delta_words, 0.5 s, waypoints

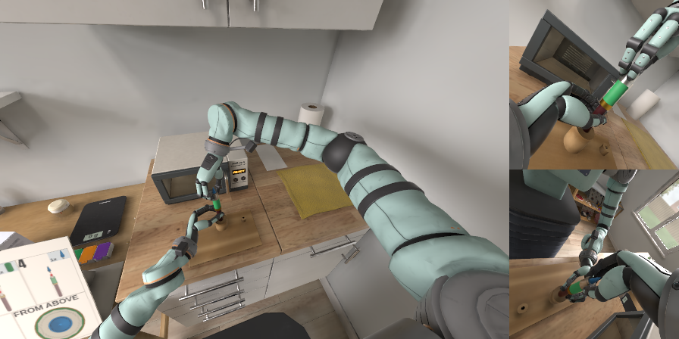R -104 362 311, 6 100 -1, -60 3 -80, 11, tips 12 28 104, 20 52 105, 6 50 105. L -100 447 308, 84 7 54, 54 0 -84, 9, tips 13 -28 106, 19 -50 104, 3 -50 102. Base. Camera 672, 2 66 75, 100 -2 0

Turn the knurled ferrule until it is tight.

R right 1 tipaway 1 cw 23 close 11t504510496i499495499m500496498 L right 0 tipaway 0 close 9t501481493i499508497m500509496
